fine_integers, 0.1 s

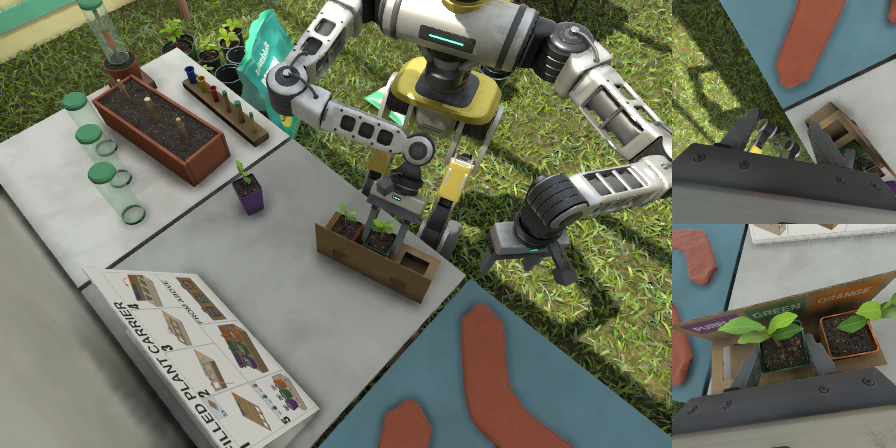R 482 35 89, 65 -3 -76, -5 -100 0, 54. L 468 273 171, 0 0 -100, 51 -86 0, 70. Base. Camera 913 144 882, -46 -23 -86, -45 90 0
48174,3544,8892,29261,-705,10930,5441,46830,27286,17075,30297,8266,-3,7011,0,0,0

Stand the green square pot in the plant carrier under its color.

48173,3544,7692,29265,-706,10936,4951,46822,27288,17078,30297,8265,-4,7011,13,-1,1
